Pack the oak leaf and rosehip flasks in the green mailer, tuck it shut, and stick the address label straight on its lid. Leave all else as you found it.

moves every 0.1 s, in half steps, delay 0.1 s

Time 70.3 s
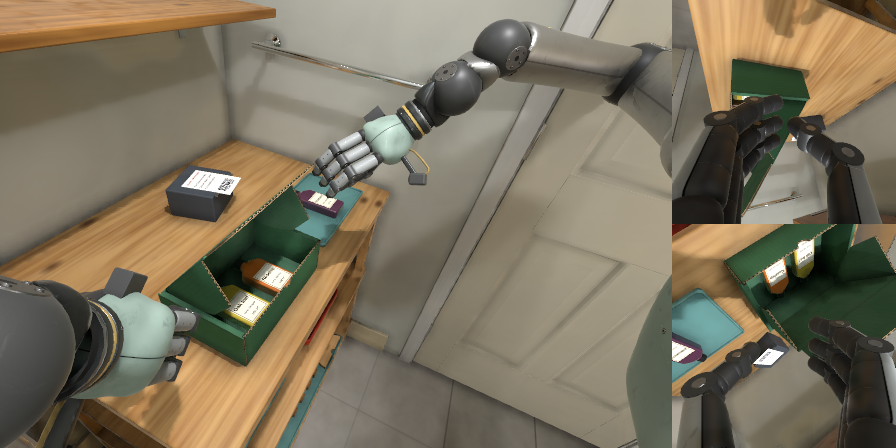C540 R509573370432572489451444434049t500466645i523533647m500533647r477532647e631523393 L458585299492581557405476520002t500512645i523490647m500492647r477491647e469496188

R486434486442538499500 L451506545503578544500t500495500i500505500e487518541
R476430475443538500500 L452508543503580544500t500497499i500502499m500503499r500502499e485524547
R468436466448536501500 L452508543503578544500t500493497i500504498m500505498r500504498e487518557
R463444457449534502500 L451506545503578544500t500496498i500502499m500504498r500502499e489518564
R462470448457528506500 L452508543503578544500i500501500
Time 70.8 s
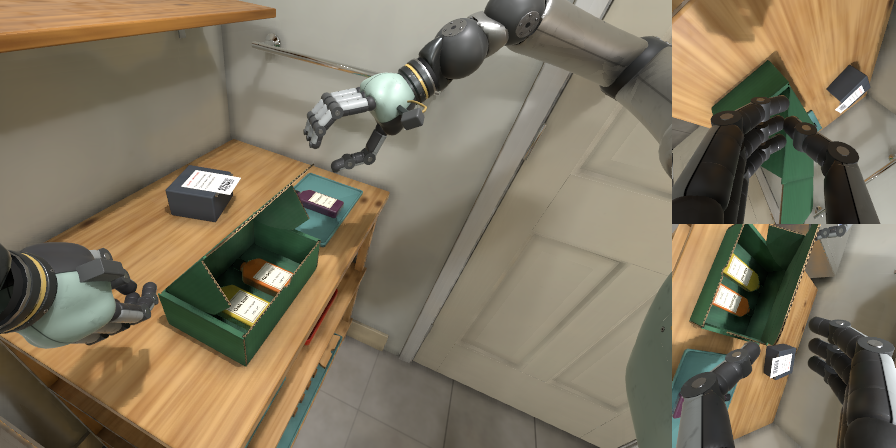C540 R503556364426563478437423491049t500466645i523533647m500533647r477532647e630521393 L444587312505580560459446574000t500508645i523496646m500494648r477497646e466500200

R464494440465522508500 L453506545503578544500e498514581
R468514432470518509500 L456506547503574541500e502518589
R467522429474514510500 L462510549502570538500e507524593
R480514452484508507500 L477516554503556531500e511528591
R495504481 L494526557502540523500
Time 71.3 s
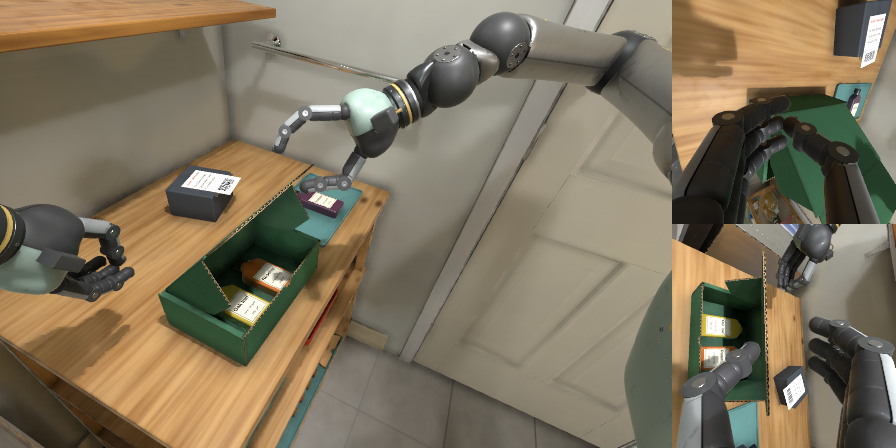C540 R492557348418551474443422525049t500466645i523533647m500533647r477532647e622520395 L433590326516582555535443575000t500508645i523496646m500494647r477498646e466504222

L514532565501524514500
L530538571502508507500
L536544573t500498499
L537546572
L539546573m500503499
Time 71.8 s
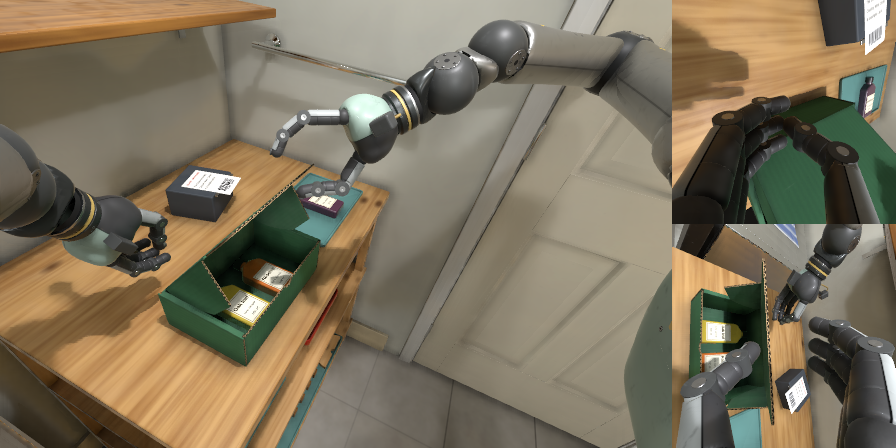C540 R492557347417550474444421526049t500466645i523533647m500533647r477532647e622520396 L438600346517583553551446567000t500508645i523496646m500494647r477498646e471514243

L539544573
L536538560
L535534546
L528524520
R501498496 L523516498
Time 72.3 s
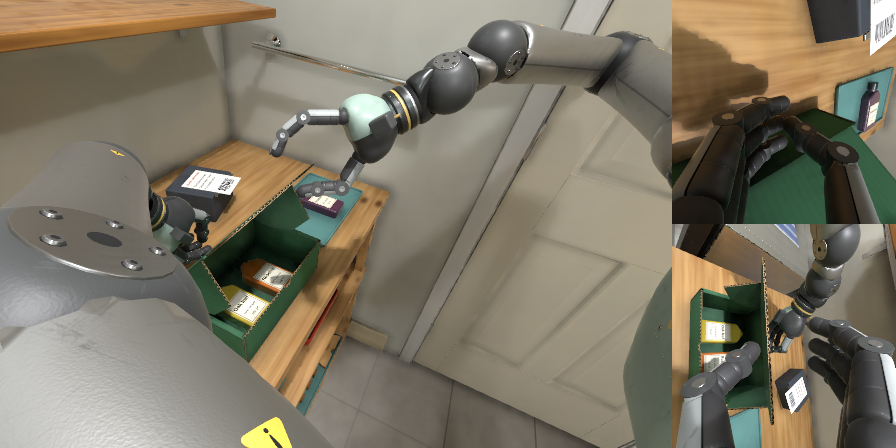C540 R492557347417550474444421526049t500466645i523533647m500533647r477532647e621520396 L448612362517583553551446568000t500508645i523496646m500493647r477498646e480527260

L510504490
L505500494
L503498497
hold
hold
